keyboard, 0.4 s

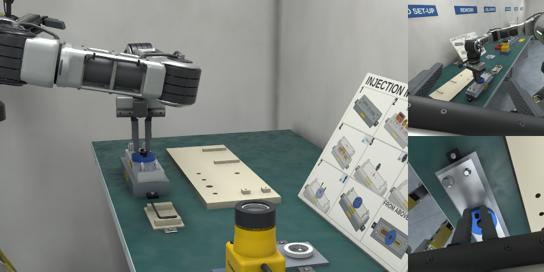R -146 393 1510, 0 100 0, 100 0 4, 15. L -411 152 1714, 75 7 -65, -63 35 -69, 110. Base. Camera 471, 0 24 97, 100 0 0

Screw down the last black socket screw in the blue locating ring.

R> a4 s3 q49
